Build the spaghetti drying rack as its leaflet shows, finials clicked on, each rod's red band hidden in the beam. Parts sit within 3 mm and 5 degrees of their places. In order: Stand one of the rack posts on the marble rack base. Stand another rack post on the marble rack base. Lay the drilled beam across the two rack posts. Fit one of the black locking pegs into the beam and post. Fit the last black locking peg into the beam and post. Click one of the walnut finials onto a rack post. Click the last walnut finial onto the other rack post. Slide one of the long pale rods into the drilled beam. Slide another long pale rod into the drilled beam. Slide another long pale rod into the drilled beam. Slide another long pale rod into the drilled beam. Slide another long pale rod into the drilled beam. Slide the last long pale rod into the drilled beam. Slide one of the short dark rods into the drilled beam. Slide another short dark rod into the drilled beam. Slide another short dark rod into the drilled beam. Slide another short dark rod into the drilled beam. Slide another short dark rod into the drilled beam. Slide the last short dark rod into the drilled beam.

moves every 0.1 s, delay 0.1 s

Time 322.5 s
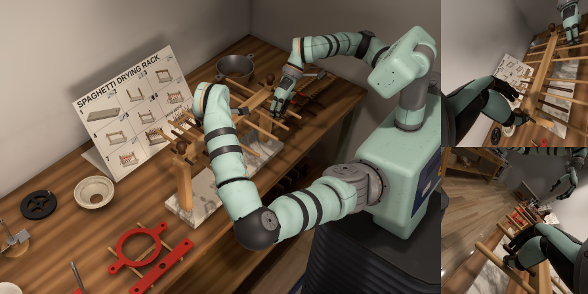C546 R544750530496599491435490425017t513525604i518554605m504555605e617729593 L489715475500600500534500406035t512484605i518437605m504437605e518700390

R504480504
R508482509
R516487520
R526493535
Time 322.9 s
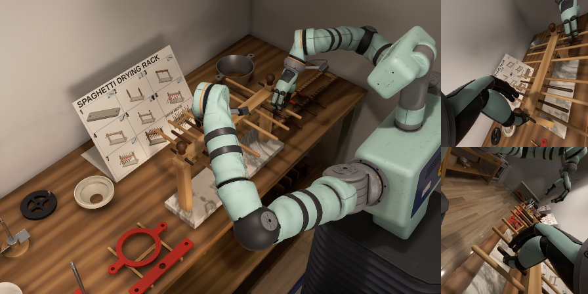C546 R546742533495599491435490425017t513525604i518554605m504555605e621724595 L488715475500600500534500406035t512484605i518437605m504437605e518700390

R532500544
R533505546
R527509541
R519513532500500500500
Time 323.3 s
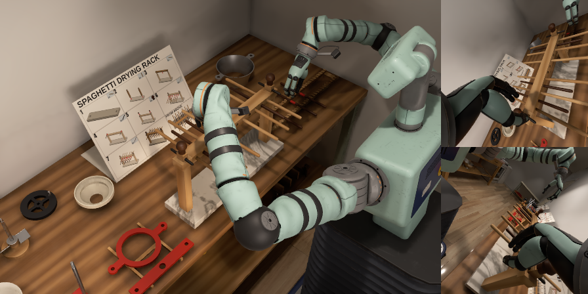C546 R559743551495599490435489425017t513525604i518554605m504555605e640727600 L489715475500600500534500406035t512484605i518437605m504437605e518700390

R511521528500501500500e520517501
R506532530501501500500
R506539535
R510540542501501500500
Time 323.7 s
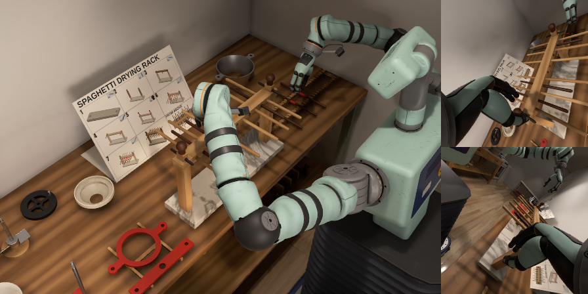C546 R563755565494599490434489425017t513525604i518554605m504555605e648735600 L489715475500600500534500406035t512484605i518437605m504437605e518700390

R514540546
R516538548501501501500
R517536549
R517536549502501500500
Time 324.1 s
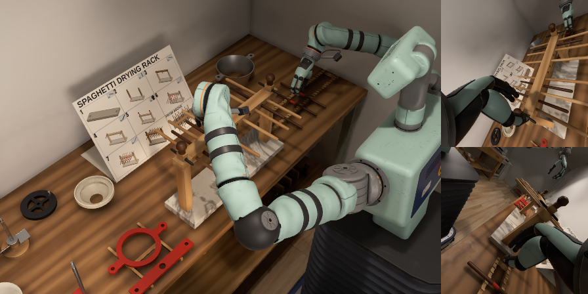C546 R568773586493599490434488426017t513525604i518554605m504555605e656743598 L489715475500600500534500406035t512484605i518437605m504437605e518700390

R517535549
R518534549
R517532546501500500500
R515530541
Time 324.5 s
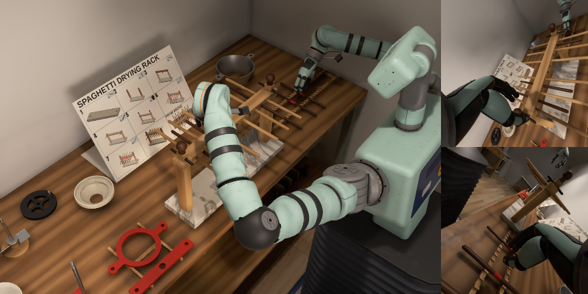C546 R575788608493599491433489426017t513525604i518554605m504555605e655748597 L489715475500600500534500406035t512484605i518437605m504437605e518700390

R512524531
R508517520
R504509510
hold
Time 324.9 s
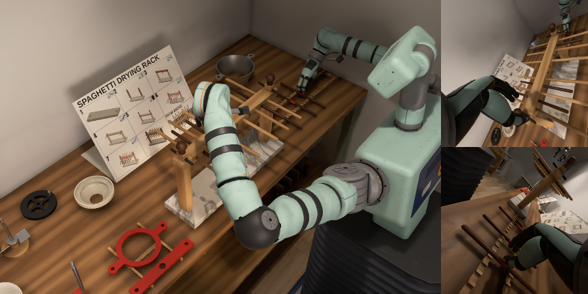C546 R580799620493599491433489426017t513525604i518554605m504555605e651751596 L489715475500600500534500406035t512484605i518437605m504437605e518700390

R501499500
hold
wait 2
R500498499
hold
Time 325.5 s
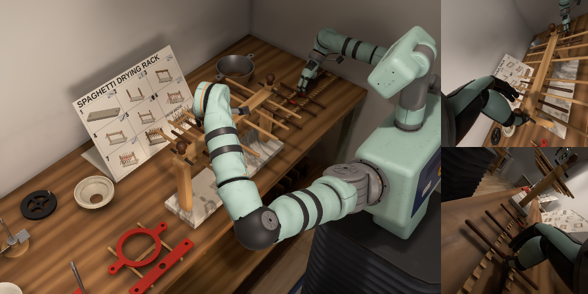C546 R580799620493599492433489426017t513525604i518554605m504555605e651751596 L489715475500600500534500406035t512484605i518437605m504437605e518700390

R500498498
hold
hold
hold
R500505500
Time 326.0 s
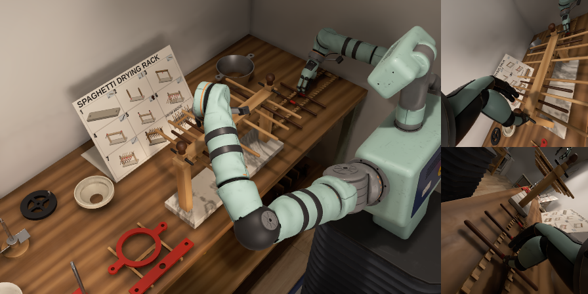C546 R579799620493599492433489426017t513525604i518554605m504555605e651751596 L489715475500600500534500406035t512484605i518437605m504437605e518700390

R500511500
R500512500
R500510500
R501505499
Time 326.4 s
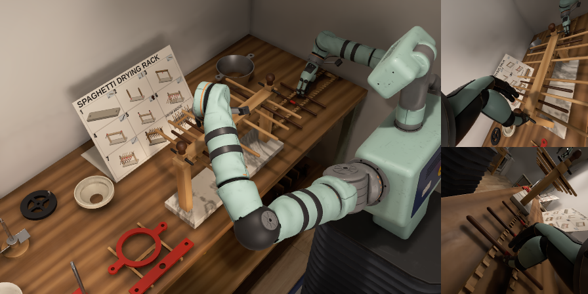C546 R579804620493599492433489426017t513525604i518554605m504555605e649754595 L489715475500600500534500406035t512484605i518437605m504437605e518700390

hold
hold
hold
Rt500504500i500497500m500497500
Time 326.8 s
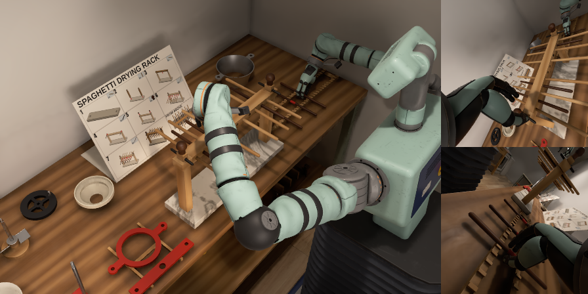C546 R579805620493599492433489426017t513525604i518554605m504555605e649754595 L489715475500600500534500406035t512484605i518437605m504437605e518700390

hold
Rt500504500
Rt500505500i500497500m500497500
Rt501505500m500497500
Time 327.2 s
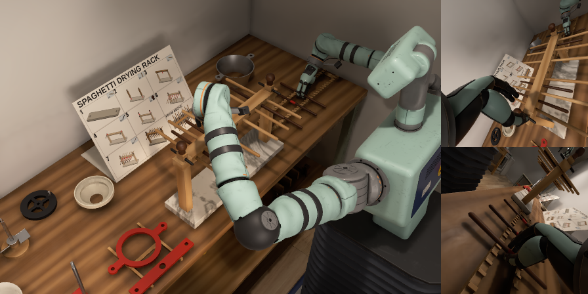C546 R579805620493599492433489426009t513529604i518551605m504551605e649754595 L489715475500600500534500406035t512484605i518437605m504437605e518700390

Rt501505499i500497500m500497500
Rt501507499m499497500
Rt500508498i501497500
Rt500509497m499497500
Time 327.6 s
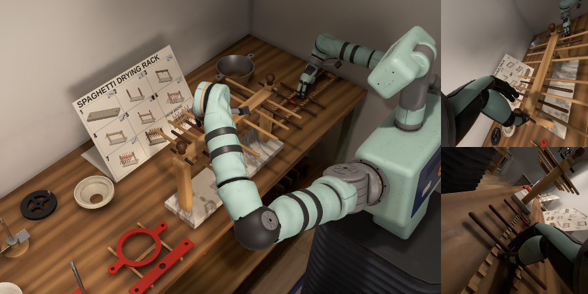C546 R579805620493599492433489426006t513532605i518550606m503550606e649754595 L489715475500600500534500406035t512484605i518437605m504437605e518700390

Rt500509498
Rt500509497i500497500m500496499
Rt500510497
R500498499
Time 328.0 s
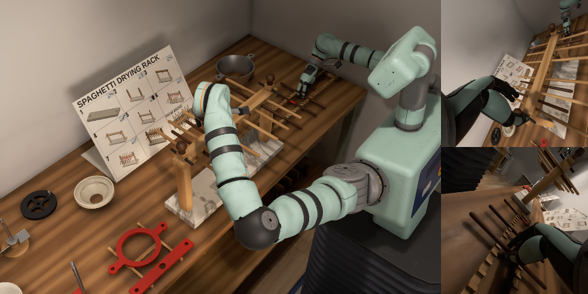C546 R579805620493599492433489426006t513533605i519551607m502551607e649754595 L489715475500600500534500406035t512484605i518437605m504437605e518700390

R500489499
R500479499
R499470495
R497464488500499501500
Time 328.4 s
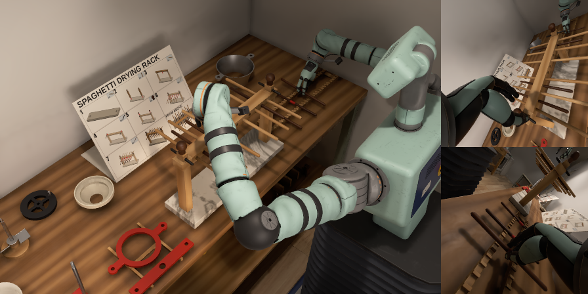C546 R579797620493599492433490426005t513533605i519551607m502551607e651751596 L489715475500600500534500406035t512484605i518437605m504437605e518700390

R494461480
R491460473
R489460468
R488461465499499500500
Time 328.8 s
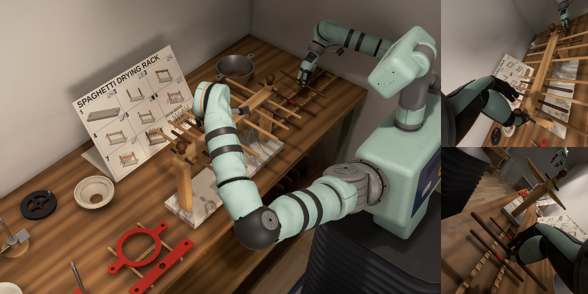C546 R575780609493599493434490426005t513533605i519551607m502551607e656744598 L489715475500600500534500406035t512484605i518437605m504437605e518700390

R487462464
R487463464
R487462463
R487462463499499500500e489482504
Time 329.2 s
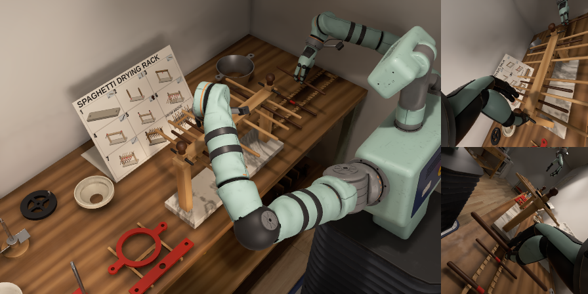C546 R569764593493599493434490425005t513533605i519551607m502551607e655738600 L489715475500600500534500406035t512484605i518437605m504437605e518700390

R486463464
R486463463
R486462463
R487463463
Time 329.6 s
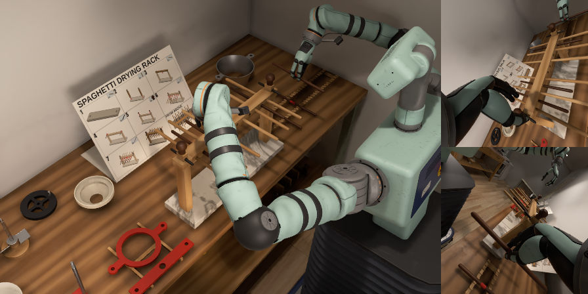C546 R563749577493599492435490425005t513533605i519551607m502551607e648730601 L489715475500600500534500406035t512484605i518437605m504437605e518701390

R488464462
R487465462500499500500
R487466462
R487468460499499501500
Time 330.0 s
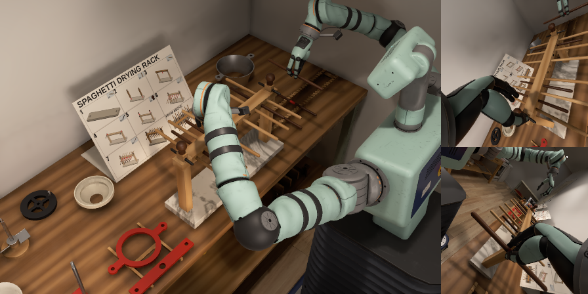C546 R557734561494600493435491424005t513533605i519551607m502551607e637721600 L489715475500600500534500406035t512484605i518437605m504437605e518701390

R488470459
R488473459
R490478460
R491483461
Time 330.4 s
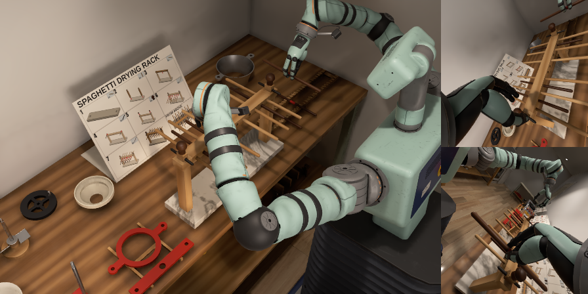C546 R552723543494599492436490424005t513533605i519551607m502551607e625713596 L489715475500600500534500406035t512484605i518437605m504437605e518701390

R493491463
R495498466500499500500
R497505467
R498512468499499501500
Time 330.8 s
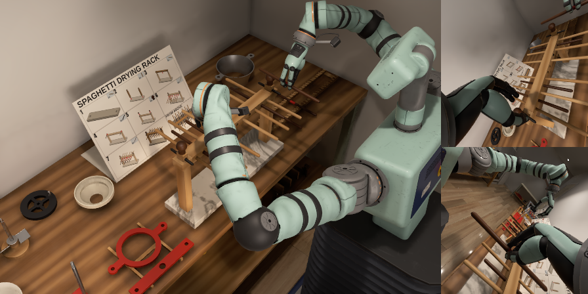C546 R548722527494600493437491423005t513533605i519551607m502551607e616710592 L489715475500600500534500406035t512484605i518437605m504437605e518701390

R499522469
R500529470
R502535472
R503537475
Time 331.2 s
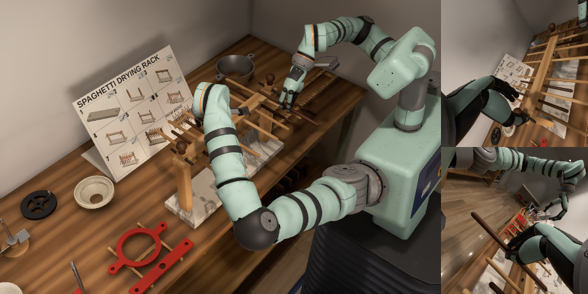C546 R548735513494599492437490423005t513533605i519551607m502551607e609715589 L489715475500600500534500406035t512484605i518437605m504437605e518701390

R502534481
R501528487
R500521494
R500513498
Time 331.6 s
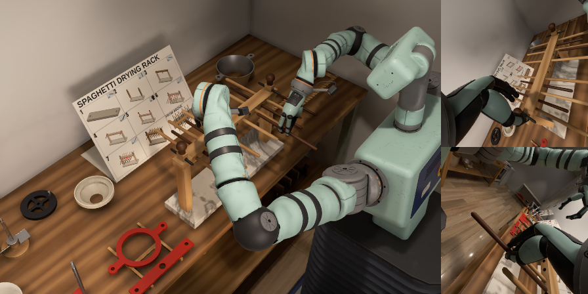C546 R548748507493599492437489423005t513533605i519551607m502551607e606723587 L489715475500600500534500406035t512484605i518437605m504437605e518701390

R500505500
R501501500
R502499500
hold
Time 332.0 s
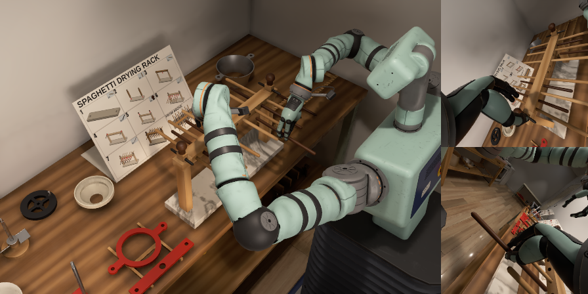C546 R547750507493599492437489423005t513533605i519551607m502551607e606724587 L489715475500600500534500406035t512484605i518437605m504437605e518701390

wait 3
R502499501
hold
hold
R502498500
hold
R500498502500499500500
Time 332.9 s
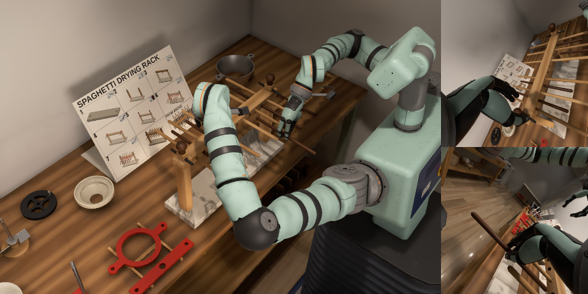C546 R548750507493599492437489423005t513533605i519551607m502551607e606724588 L489715475500600500534500406035t512484605i518437605m504437605e518701390

R496497504499498499500
R494497506499498498500
R495498506499499499500
R497498504
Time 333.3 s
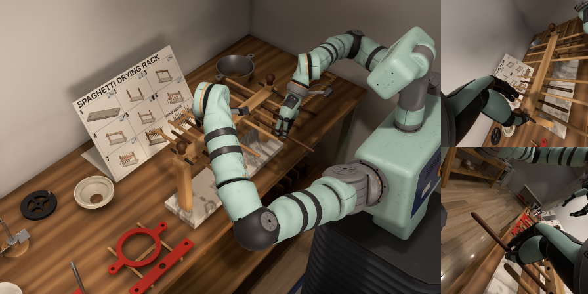C546 R545749509496599490439490422005t513533605i519551607m502551607e606725587 L489715475500600500534500406035t512484605i518437605m504437605e518701390

hold
hold
hold
R498499503
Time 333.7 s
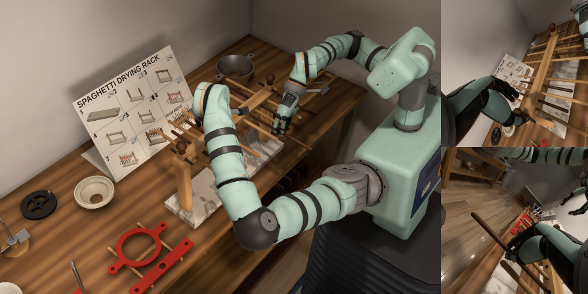C546 R545749510495599490439489422005t513533605i519551607m502551607e606725587 L489715475500600500534500406035t512484605i518437605m504437605e518701390

R495499505
R494499506
R495499506
R496499505
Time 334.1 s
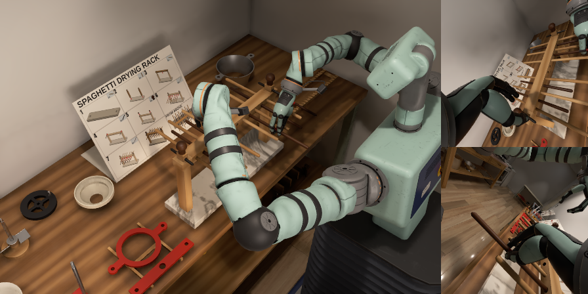C546 R542749512495599490439489422005t513533605i519551607m502551607e606726587 L489715475500600500534500406035t512484605i518437605m504437605e518701390

R497498503
R499498502
hold
hold
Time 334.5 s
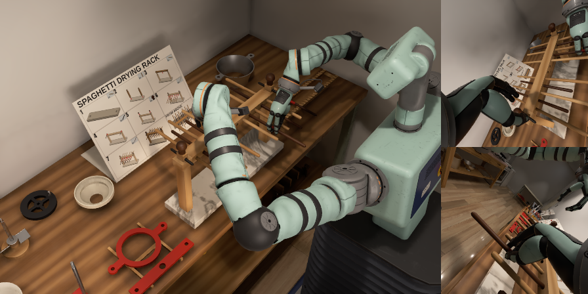C546 R540749513495599490439489422005t513533605i519552607m502551607e605726587 L489715475500600500534500406035t512484605i518437605m504437605e518701390

hold
R497499504
R492498509
R489498511500499500500
R488499512
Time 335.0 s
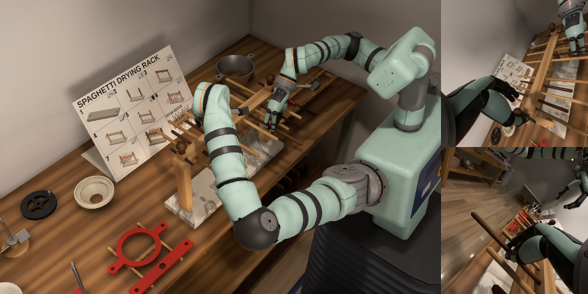C546 R537749516496599490439489421005t513533605i519552607m502551607e605726586 L489715475500600500534500406035t512484605i518437605m504437605e518701390

R490499511
R493498508
R497498504
hold
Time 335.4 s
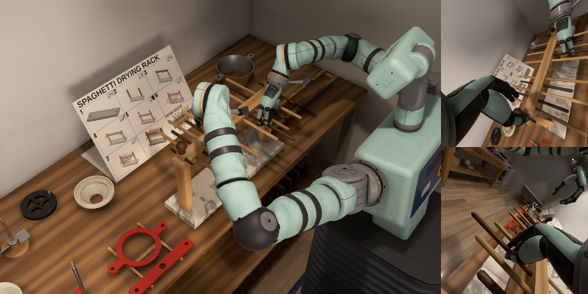C546 R533749520496599490440489421005t513533605i519552607m502551607e604727586 L489715475500600500534500406035t512484605i518437605m504437605e518701390

hold
hold
Rt500502499i500498499m500498499
Rt499500500i500499500m500499500
Rt500499500i500501500m500501500
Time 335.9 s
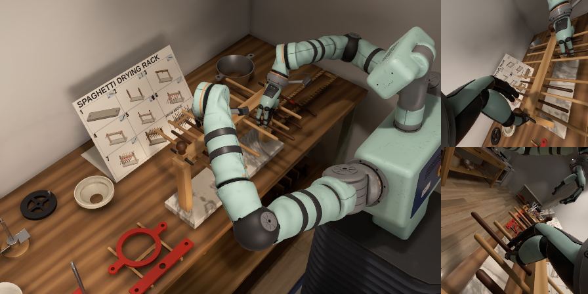C546 R533749520495599490440489421007t512532605i519552607m502551607e604727586 L489715475500600500534500406035t512484605i518437605m504437605e518701390

Rt500499500i500502500m500502500
Rt500498500i500503500m500503500
Rt500498500i500503500m500503500
Rt500493500i499505499m501505499
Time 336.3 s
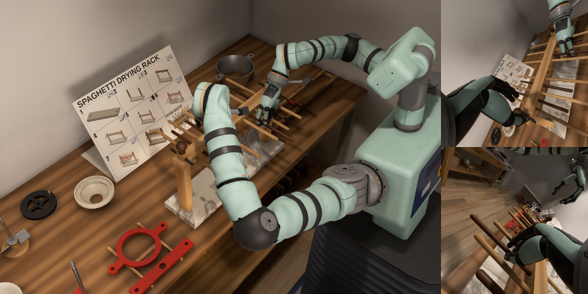C546 R533749520495599490440489421012t512530605i519555607m502554607e604727586 L489715475500600500534500406035t512484605i518437605m504437605e518701390

Ri499502498m501502498
Ri499500499
Ri499498499m501499499
R505499497m501499500
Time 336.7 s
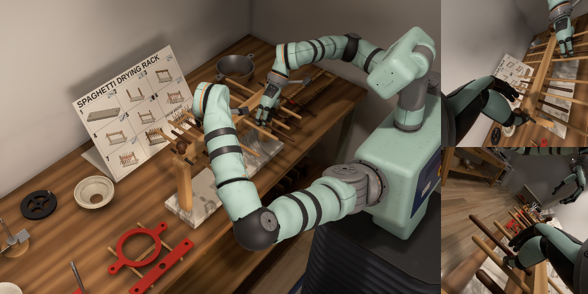C546 R533749520495599490440489421019t512524605i518556606m503556605e604727586 L489715475500600500534500406035t512484605i518437605m504437605e518701390

R510499492
R518499485m500499500
R525499478
R527500476
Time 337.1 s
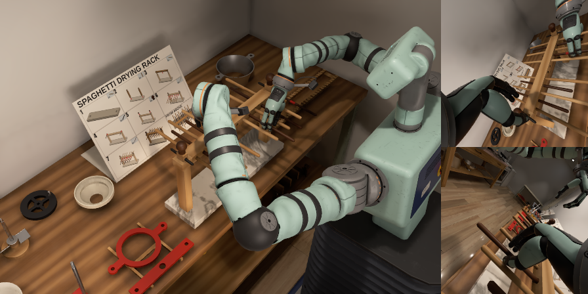C546 R540749514495599490439489421018t512524605i518555605m504555606e605726587 L489715475500600500534500406035t512484605i518437605m504437605e518701390

R525501478
R520501483
R514502489
R509502494
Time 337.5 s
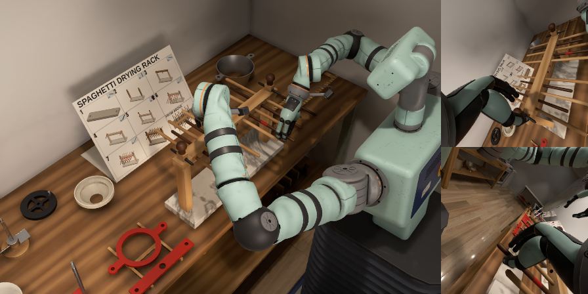C546 R548751506495599490440489421018t512524605i518555605m503555606e605725587 L489715475500600500534500406035t512484605i518437605m504437605e518701390

R505501498
hold
hold
hold
Rt500505500i501497500m500497500
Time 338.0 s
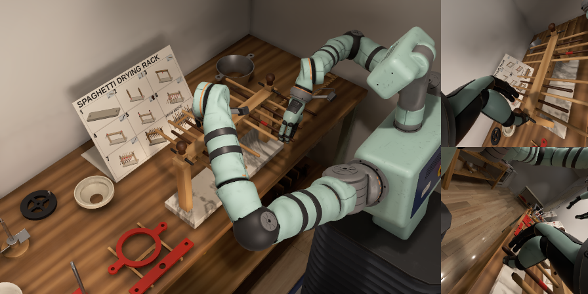C546 R549751506495599490440489421018t512524605i518555605m503555606e606725587 L489715475500600500534500406035t512484605i518437605m504437605e518701390

hold
Rt501505499
Rt501506499i500498500m500497500
Rt501506499i500498500
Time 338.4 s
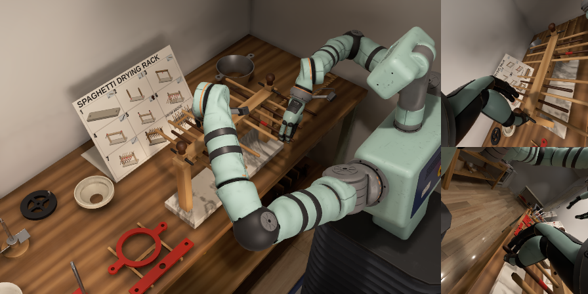C546 R549751506495599490440489421009t513530604i519552605m503551606e606725587 L489715475500600500534500406035t512484605i518437605m504437605e518701390

Ri500498500m500497500
Rt500505499i499498500
Rt500506499m500497500
Rt500507498
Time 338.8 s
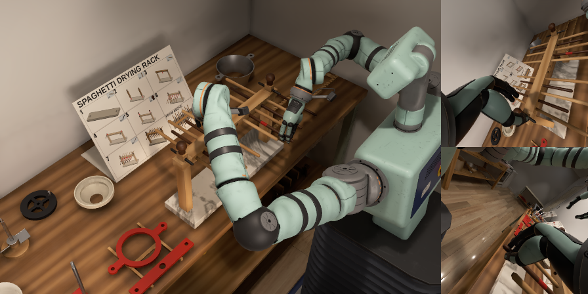C546 R549751506495599490440489421007t513532605i518552606m503550606e606725587 L489715475500600500534500406035t512484605i518437605m504437605e518701390

Rt500508498
Rt500508497
Rt499508497i500497500
hold
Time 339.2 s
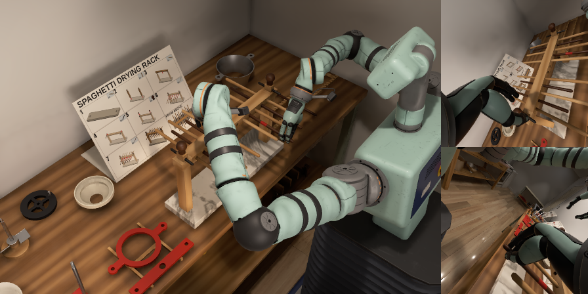C546 R549751506495599490440489421006t513533604i518552606m503551607e606725587 L489715475500600500534500406035t512484605i518437605m504437605e518701390

R502496500499500499500
R501494502498500498500
R495495507
R489498512
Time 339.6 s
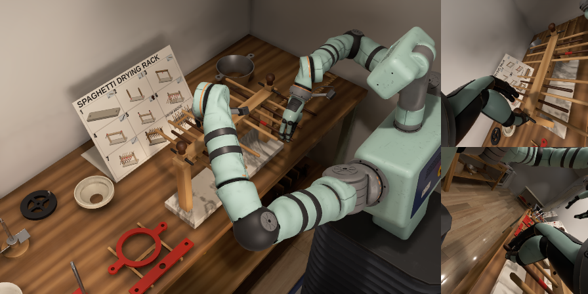C546 R548750507497599488439489421006t512534604i518552607m503551607e606725587 L489715475500600500534500406035t512484605i518437605m504437605e518701390

R484499515e498508498
R482498517
R482498518
R482499517
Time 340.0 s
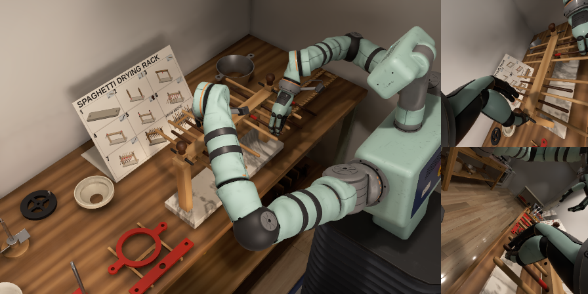C546 R540750514498599488439489421006t512534604i518552607m503551607e605727586 L489715475500600500534500406035t512484605i518437605m504437605e518700390

R486499514
R491499510
R496498505
R500498501
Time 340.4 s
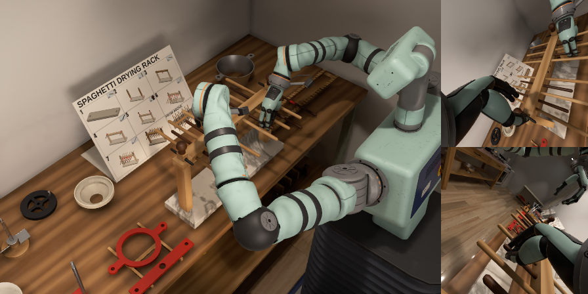C546 R534750518498599488439489421006t512534604i518552607m503551607e604728586 L489715475500600500534500406035t512484605i518437605m504437605e518700390

hold
hold
Rt499503499i500497499m500497499
Rt500501500i500499500m500499500
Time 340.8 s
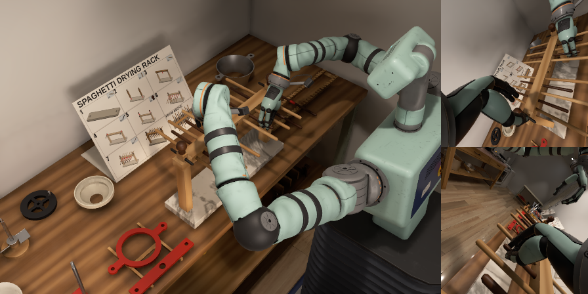C546 R534750518497599488439489421006t512533604i518552607m503551607e604728586 L489715475500600500534500406035t512484605i518437605m504437605e518700390

Rt500499500i500501500m500501500
Ri500502500m500502500
Rt500499500i500502500m500502500
Rt500498500i500503500m500503500
